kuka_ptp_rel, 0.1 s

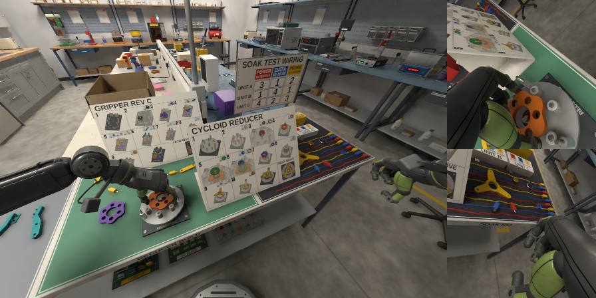R joints 113 105 -97 130 71 -76 40, 351 -441 1034, 0 -1 -100, 97 -25 0, 23, tips 16 21 107, 17 74 108, 6 43 74, -10 40 66, -21 39 60. L joints 74 74 -79 124 102 -55 -34, 365 204 952, 4 0 -100, -23 97 -1, 49, tips 15 -3 125, 15 -90 126, 6 -45 63, -10 -43 56, -22 -42 51. Torso joints 422. Base. Head 0 41. Camera 105 -1 1399, 75 0 -66, 0 -100 0

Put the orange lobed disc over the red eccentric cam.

R: GRIP(23.2)
L: GRIP(34.7)
